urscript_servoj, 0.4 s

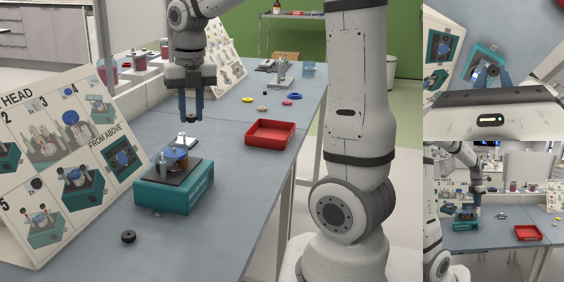R joints 28 2 113 0 65 30, 416 -188 166, 0 0 -100, -85 -53 0, 26. Torso joints 391. Camera 103 647 484, 28 -88 -39, -95 -30 -1
servoj([0.4848, 0.0330, 1.9709, -0.0005, 1.1356, 0.5230])
rq_move(194)
set_torso([0.391])

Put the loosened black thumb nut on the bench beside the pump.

servoj([0.6284, 0.0911, 2.0694, -0.0065, 0.9808, 0.5671])
rq_move(255)
